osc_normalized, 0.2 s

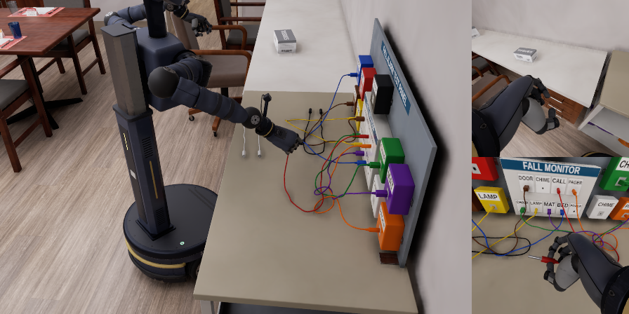R 212 -592 78, 46 23 -85, 45 -89 0, 1, tips 16 34 106, 22 55 108, 6 45 63, -10 42 56, -22 42 51. L 437 250 225, 4 -50 -87, -100 -7 0, 13, tips 17 -27 107, 17 -67 107, 6 -43 74, -10 -40 66, -21 -39 59. Base. Camera -724 -1508 941, 49 66 -57, 78 -62 -4

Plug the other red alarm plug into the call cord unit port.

[0.006, 0.002, 0.003, 0.007, 0.007, -0.007, 1.00, 0.000, 0.000, 0.000, 0.000, 0.000, 0.000, 0.000, 0.000, 0.000, -0.006, 0.011, -0.005, 0.000, 0.000, 0.000, 0.000, 0.000, 0.000, 0.000, 0.000, 0.000, 0.73, 0.000, 0.000, 0.000, 0.000, 0.000, 0.000, 0.000, 0.000, 0.000, 0.000, 0.000, 0.000, 0.000, 0.000, 0.000, 0.000, 0.000, 0.000]
